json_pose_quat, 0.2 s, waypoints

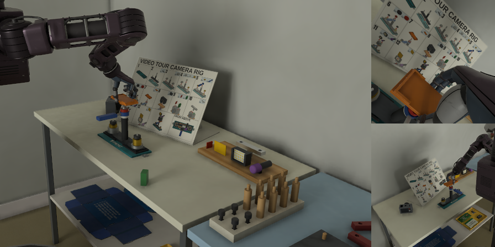R 460 -61 184, 0 -1 -100, 100 -1 0, 48, tips 13 11 105, 19 71 106, 5 71 105, -8 35 47, -18 35 43. Base. Camera -303 -1368 636, 59 73 -34, 78 -62 3
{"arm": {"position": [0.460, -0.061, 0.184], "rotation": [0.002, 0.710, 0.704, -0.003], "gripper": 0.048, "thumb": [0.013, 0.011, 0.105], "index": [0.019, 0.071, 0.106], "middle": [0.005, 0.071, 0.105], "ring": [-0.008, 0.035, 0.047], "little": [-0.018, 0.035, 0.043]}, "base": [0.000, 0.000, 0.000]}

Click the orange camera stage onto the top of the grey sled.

{"arm": {"position": [0.460, -0.061, 0.178], "rotation": [0.000, 0.708, 0.707, -0.002], "gripper": 0.033, "thumb": [0.014, 0.044, 0.095], "index": [0.019, 0.054, 0.103], "middle": [0.005, 0.053, 0.101], "ring": [-0.008, 0.036, 0.047]}, "base": [0.000, 0.000, -0.001]}
